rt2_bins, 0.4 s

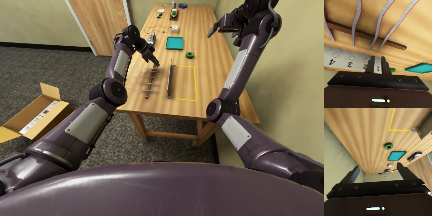R 713 -302 224, 71 0 -71, 0 100 0, 110. L 734 21 58, 12 -57 -81, 98 18 2, 18. Camera 127 -2 468, 55 -1 -84, -1 -100 0

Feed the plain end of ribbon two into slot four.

0 128 128 128 128 128 128 0 134 120 104 128 134 138 213
